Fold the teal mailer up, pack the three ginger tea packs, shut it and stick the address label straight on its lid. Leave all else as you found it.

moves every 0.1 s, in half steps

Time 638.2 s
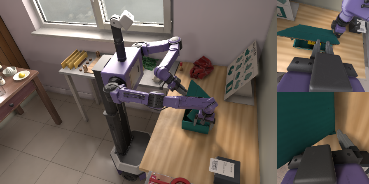C541 R573785468490599505593511464094e500703456 L550739502570566473463500407020e546698593

L490530504497500494500
L489532502497500491500
L491536503496500493500
L493548501497500491500
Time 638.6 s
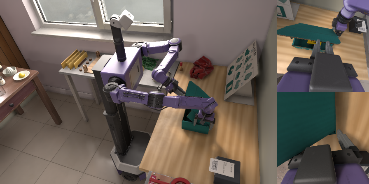C541 R573785468491599504593510464093e500703456 L547743503573562472464500407020e546700592

L496560501497500491500e500532489
L501570499496500487500e500542486
L512574495494500481500
L524576488492502480500
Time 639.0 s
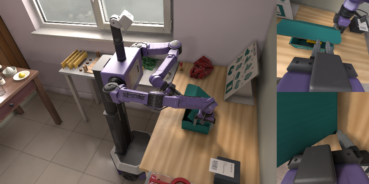C541 R573785468491600504593510464094e500703456 L545753504578555470464500407020e546705590

L529568487492502480500
L540560482492500480500
L549554479492500483500
L559544475495500486500
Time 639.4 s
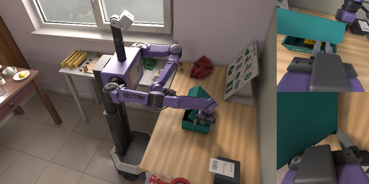C541 R574785468491599505592510463094e500703455 L549764502583544467463500407020e545711587

L565534473
L566522474501498504500e499498496
L560508477505498514500
L523484492510500526500
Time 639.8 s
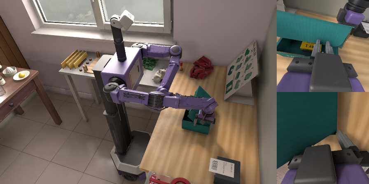C541 R574785468491599505593511464093e500703456 L559769498583544467463500407020e545711586

R499522499 L484462507513500534500
L470442512514500536500
L484432507514500536500e503456527
L509418495516500537500e499452520
